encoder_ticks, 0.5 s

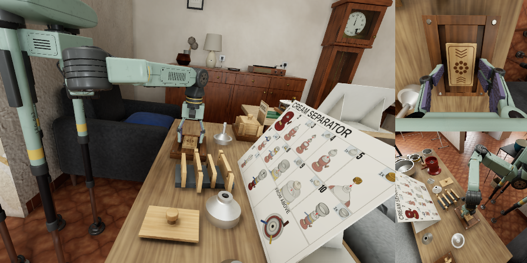R joints 62 104 -87 115 -76 86 143, 666 -21 50, 0 0 -100, -100 0 0, 74. Torso joints 541. Base. Camera 692 -746 368, 0 93 -37, 99 4 10
2748,3236,1055,3356,1185,3031,3676,74,541,0,0,2048

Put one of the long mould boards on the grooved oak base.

2740,3298,1111,3288,1235,3112,3626,61,541,0,0,2048
